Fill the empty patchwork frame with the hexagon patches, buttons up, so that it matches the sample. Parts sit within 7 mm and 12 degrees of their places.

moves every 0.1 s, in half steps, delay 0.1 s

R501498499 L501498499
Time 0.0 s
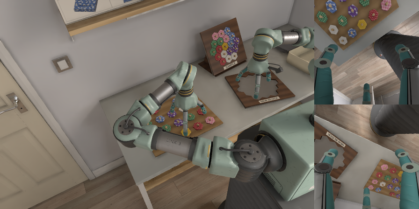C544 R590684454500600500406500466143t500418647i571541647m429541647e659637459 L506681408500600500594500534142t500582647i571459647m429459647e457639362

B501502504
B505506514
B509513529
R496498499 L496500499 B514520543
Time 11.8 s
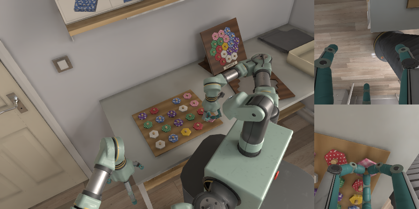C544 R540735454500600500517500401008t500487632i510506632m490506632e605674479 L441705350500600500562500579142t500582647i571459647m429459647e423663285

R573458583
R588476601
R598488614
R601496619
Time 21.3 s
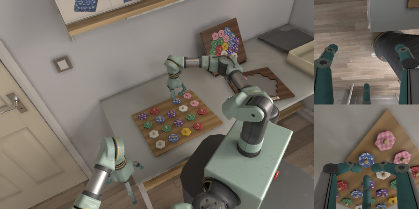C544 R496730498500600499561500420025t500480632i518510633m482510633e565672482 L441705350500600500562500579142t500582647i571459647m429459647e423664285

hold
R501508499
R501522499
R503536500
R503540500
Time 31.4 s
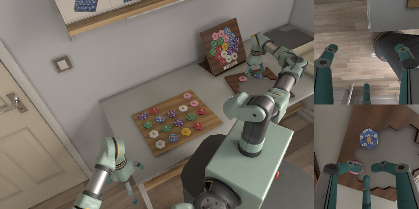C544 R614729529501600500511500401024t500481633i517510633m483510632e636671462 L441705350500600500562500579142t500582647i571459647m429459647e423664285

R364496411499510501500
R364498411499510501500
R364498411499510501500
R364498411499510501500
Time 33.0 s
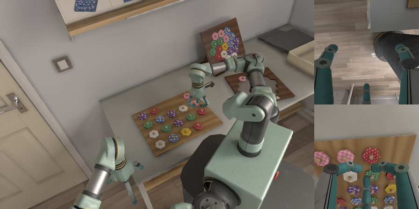C544 R523729471500600500486500401024t500481633i517510633m483510632e595673481 L441705350500600500562500579142t500582647i571459647m429459647e423664285

R378498419500510500500
R393500429500510500500
R413500443499508501500
R440500461
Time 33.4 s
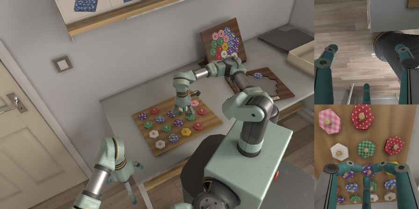C544 R502729458501600500480501402024t500481633i517510633m483510632e570675482 L440705350500600500562500579142t500582647i571459647m429459647e423664285

R463498475
R482498487
R494498494
hold
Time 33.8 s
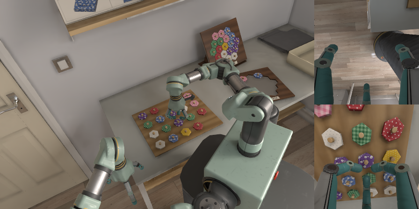C544 R496729453500600500479500402024t500481633i517510633m483510632e560676481 L441705350500600500562500579142t500582647i571459647m429459647e423664285

hold
hold
hold
R503498500
R504498501
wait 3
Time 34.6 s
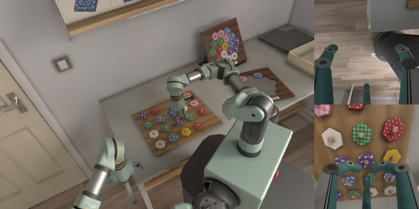C544 R496729453500600500479500402024t500481633i517510633m483510632e561676481 L441705350500600500562500579142t500582647i571459647m429459647e423664285

R503510500500506500500
R501522501500510500500
R501536501500510500500
R501540499500508500500
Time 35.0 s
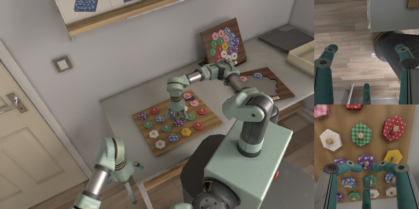C544 R496732454500600500475500403024t500481633i517510633m483510632e561677481 L441705350500600500562500579142t500582647i571459647m429459647e423664285

R501538499
R501532499
R501522499
R501516499
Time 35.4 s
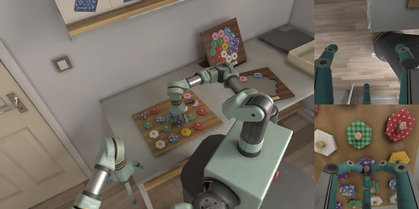C544 R496738454500600500473500404024t500481633i517510633m483510632e561682481 L441705350500600500562500579142t500582647i571459647m429459647e423664285

hold
hold
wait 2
Rt500506500i495498500m504498501
hold
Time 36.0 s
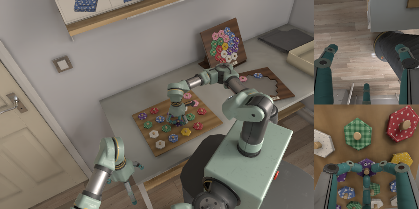C544 R496740454500600500473500404024t500481633i517510633m483510632e561683480 L441705350500600500562500579142t500582647i571459647m429459647e423664285

Rt500505500i495497500m504498500
Rt500504500i495497500m505497500
Rt500504500i496497500m505497500
Rt500504500i495497500
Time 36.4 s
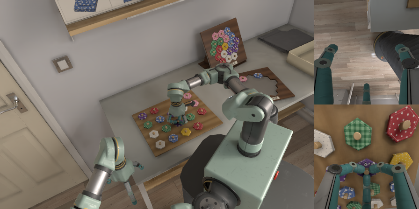C544 R496740454500600500473500404012t500487633i511507633m487508633e561683480 L441705350500600500562500579142t500582647i571459647m429459647e423664285

Rt500501498i497498497m503498497
Rt500504496i493496494m507496494
Rt500507494i490494491m510494491
hold
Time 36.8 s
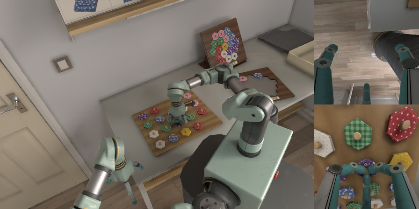C544 R496740454500600500473500404008t500488632i510505632m489506632e561683480 L441705350500600500562500579142t500582647i571459647m429459647e423664285

R501490499
R501474499
R513458504500498500500
R531446511
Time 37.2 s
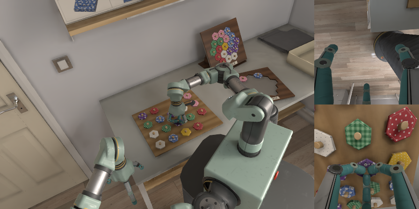C544 R496738454500600500473500404008t500489632i510505632m489506632e561682480 L441705350500600500562500579142t500582647i571459647m429459647e423664285

R562448525500494500500
R594454539500492500500
R622470550500490500500
R640482557500488500500
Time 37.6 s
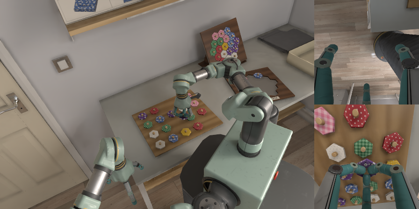C544 R506730458500600500476500403008t500489632i510505632m489506632e570677482 L440705350500600500562500579142t500582647i571459647m429459647e423664285

R650492561500488500500
R652496562500488500500
R652498562500488500500
R653498561500486497500
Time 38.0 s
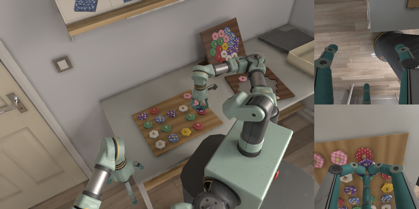C544 R531729469499600500483500401008t500489632i510505632m489506632e597674481 L441705350500600500562500579142t500582647i571459647m429459647e423664285

R652498562501486499500
R653498564501486499500
R653498564500488500500
R653498561500488500500
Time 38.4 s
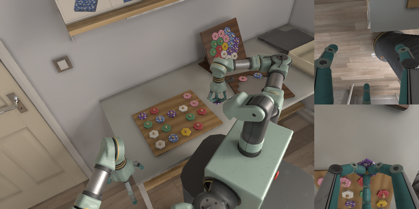C544 R556729480500600500491500400008t500489632i510505632m489506632e623672471 L441705350500600500562500579142t500582647i571459647m429459647e423664285

R653498561501488499500e597496424
R653496561501486499500e584496426
R652496562501486499500e570498432
R652496562500486500500e558494439
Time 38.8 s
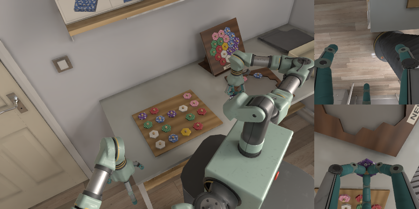C544 R582729491500600500498500400008t500489632i510505632m489506632e642671458 L441705350500600500562500579142t500582647i571459647m429459647e423664285

R652498562501486499500
R653498561501486499500
R653498561501486499500
R652496562501486499500
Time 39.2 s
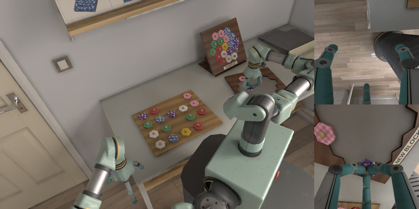C544 R608729502500600499506499400008t500489632i510505632m489506632e651669448 L441705351500600500562500579142t500582647i571459647m429459647e423664285

R649500560501486499500e506492491
R645504558501488499500e497500503
R632512551501488499500
R612520543501490499500
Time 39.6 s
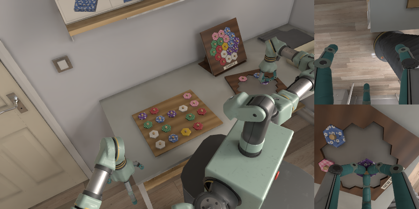C544 R633730513499600499513500401008t500489632i510505632m489506632e653667445 L441705351500600500562500579142t500582647i571459647m429459647e423664285

R584524532501492499500
R555520521
R531512511
R514504503501498499500
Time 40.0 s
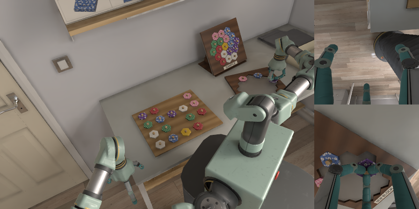C544 R647734518500600499517500402008t500489632i510505632m489506632e650668448 L441705351500600500562500579142t500582647i571459647m429459647e423664285

hold
hold
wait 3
R497496497
hold
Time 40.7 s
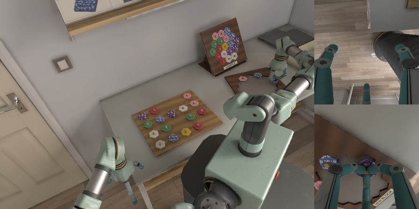C544 R648735519500600500518500402008t500489632i510505632m489506632e650668449 L441705351500600500562500579142t500582647i571459647m429459647e423664285

hold
hold
R500504500
R500510503
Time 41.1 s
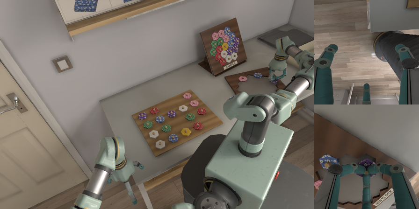C544 R647735519500600500518500402008t500489632i510505632m489506632e650668449 L441705351500600500562500579142t500582647i571459647m429459647e423664285

R499516504
R499518501
R500516497
R500514497
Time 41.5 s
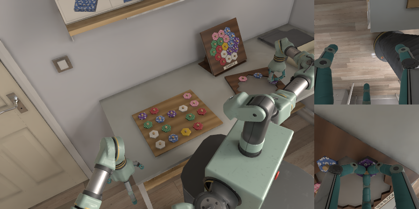C544 R647738520500600500518500402008t500489632i510505632m489506632e649669450 L441705351500600500562500579142t500582647i571459647m429459647e423664285

R503510497
R507508499
R507504499
hold
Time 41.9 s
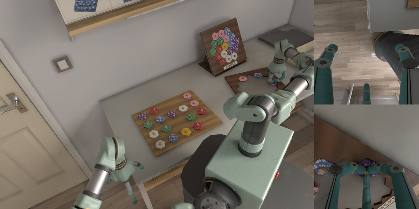C544 R648740520500600500518500402008t500489632i510505632m489506632e649670450 L441705351500600500562500579142t500582647i571459647m429459647e423664285

R504498499
hold
hold
hold
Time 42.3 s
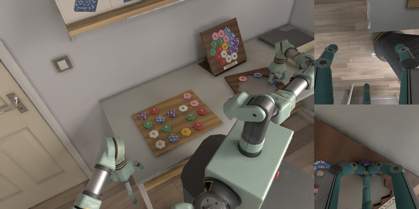C544 R648740520500600500518500402008t500489632i510505632m489506632e649670450 L441705350500600500562500579142t500582647i571459647m429459647e423664285

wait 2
Rt500503498i495497496m505497496
R500496497t500499500i499500500m501500500
Rt500498500i501501500m499501500
Rt500497500i503501500m498501500
Rt500497500i503502500m497502500
Rt500495500i506504500m495503500
Rt500495500i505503500m496502500
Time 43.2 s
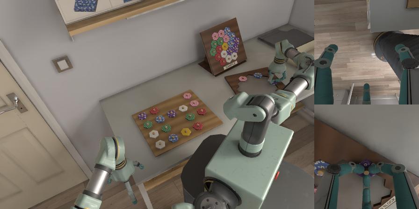C544 R648740520500600500518500402015t500485632i513507632m486508632e649670450 L441705351500600500562500579142t500582647i571459647m429459647e423664285

hold
hold
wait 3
R500494497
R500492497
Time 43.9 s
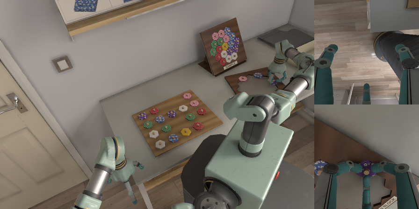C544 R648740520500600500518500402024t500480632i517510632m483510632e649670450 L441705351500600500562500579142t500582647i571459647m429459647e423664285

R500484497
R500474497
R489462494
R470450490500502500500e506492491
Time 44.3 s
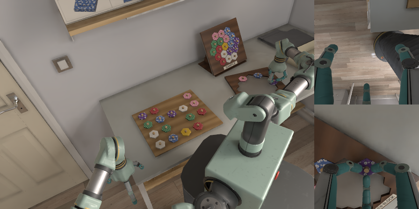C544 R648738520500600500518500402024t500480632i517510632m483510632e649669450 L441705351500600500562500579142t500582647i571459647m429459647e423664285

R439448482500504500500
R406454472500508500500
R377468466500510500500
R358482459500510500500
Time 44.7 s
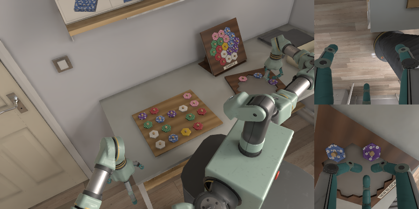C544 R637730517500600500515500401024t500480632i517510632m483510632e651668448 L441705351500600500562500579142t500582647i571459647m429459647e423664285

R347490456500510500500e489508514
R343496455499512501500e479516527
R343496455499512501500e471516536
R343496455499512501500e459514547
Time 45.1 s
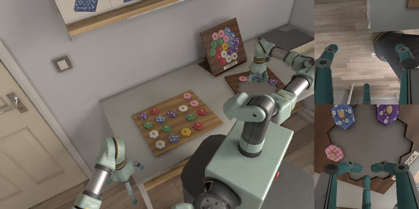C544 R612729510501600500509500400024t500480632i517510632m483510632e650668449 L441705351500600500562500579142t500582647i571459647m429459647e423664285

R343496455499512501500e450510554
R343496455501512501500e440514564
R343498455501512501500
R344498456500512500500
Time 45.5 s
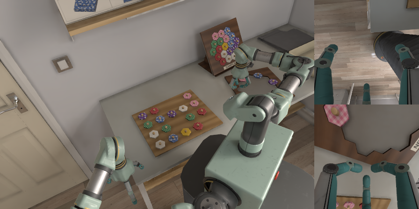C544 R585729502500600500502500400024t500480632i517510632m483510632e642670458 L441705351500600500562500579142t500582647i571459647m429459647e423664285

R344498456499512501500
R343496455499512501500
R344496453499512501500
R344496453500512500500
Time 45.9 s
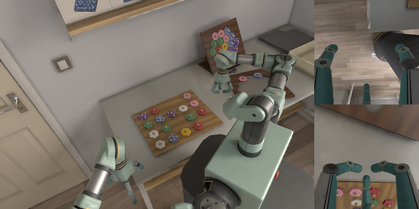C544 R559729495500600500495500400024t500480632i517510632m483510632e627672469 L441705351500600500562500579142t500582647i571459647m429459647e423664285

R345496455500512500500
R344496456501512501500
R347498456500512503500e355504539
R351498457500510503500e352504528
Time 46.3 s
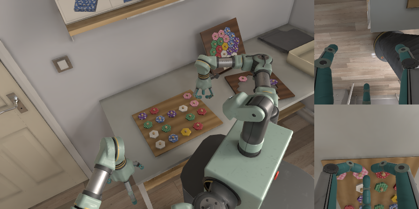C544 R532729488501600500488500401024t500480632i517510632m483510632e605674479 L441705351500600500562500579142t500582647i571459647m429459647e423664285

R365498460500510500500
R385498466500508500500
R414500474501506501500
R445500482
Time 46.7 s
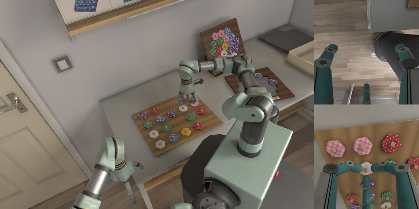C544 R510729482501600500483500401024t500480632i517510632m483510632e582675483 L440705350500600500562500579142t500582647i571459647m429459647e423664285

R470498490501502501500
hold
hold
hold
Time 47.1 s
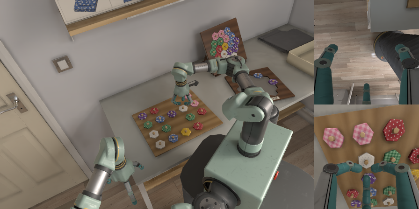C544 R504729480500600500481500402024t500480632i517510632m483510632e575675483 L441705350500600500562500579142t500582647i571459647m429459647e423664285

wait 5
R503510500
R501522499
R501536499
R501540499
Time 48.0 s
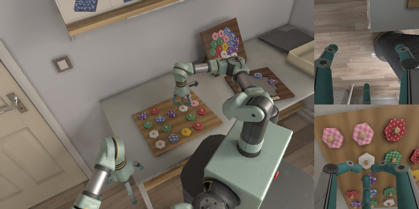C544 R504731480500600500482500402024t500480632i517510632m483510632e575676483 L441705350500600500562500579142t500582647i571459647m429459647e423664285

R501538499
R501532499
R501522499
R501514499
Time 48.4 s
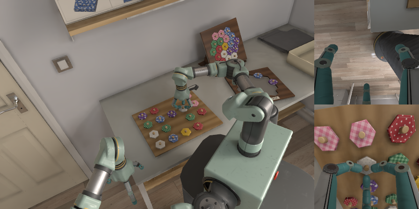C544 R504738480500600500482500402024t500480632i517510632m483510632e575680482 L441705350500600500562500579142t500582647i571459647m429459647e423664285

R501506499
hold
hold
hold
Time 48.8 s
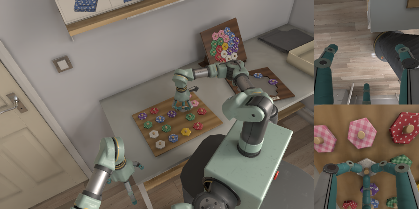C544 R504740480500600500482500402024t500480632i517510632m483510632e575681482 L441705350500600500562500579142t500582647i571459647m429459647e423664285

Rt500505500i496498500m504498500
hold
Ri496498500m504498500
Rt500503501i496498500m504498500
Rt500503501i496498500m504498500
